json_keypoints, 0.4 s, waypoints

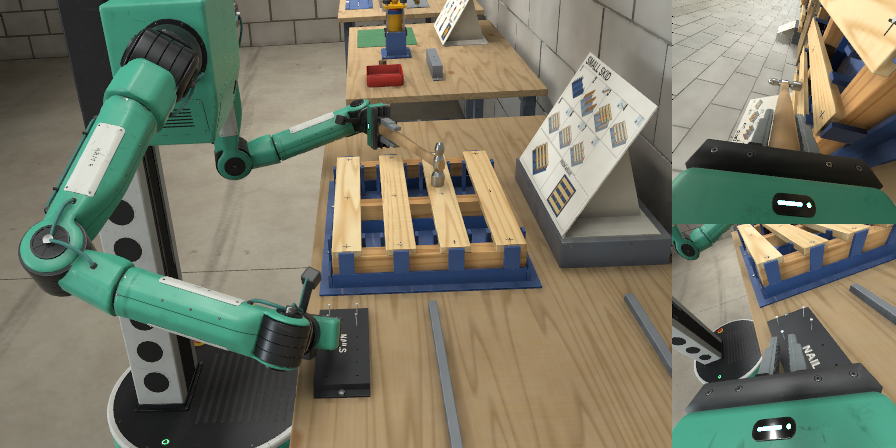R 353 -494 43, 22 86 -46, 97 -25 0, 14. L 508 185 133, 41 -91 2, -5 -5 -100, 32. Base. Camera 449 -1526 749, -5 89 -45, 100 3 -6
{"right": {"points": [326.6, -597.0, 97.7, 336.4, -489.5, 42.6, 369.1, -497.9, 42.4]}, "left": {"points": [458.8, 294.7, 130.8, 506.7, 184.1, 107.6, 509.2, 186.4, 159.3]}, "base": [0.0, 0.0, 0.000]}

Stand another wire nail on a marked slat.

{"right": {"points": [326.4, -596.8, 97.9, 336.1, -489.3, 42.8, 368.9, -497.7, 42.6]}, "left": {"points": [455.3, 292.7, 163.3, 505.1, 182.6, 147.7, 504.3, 184.3, 189.3]}}
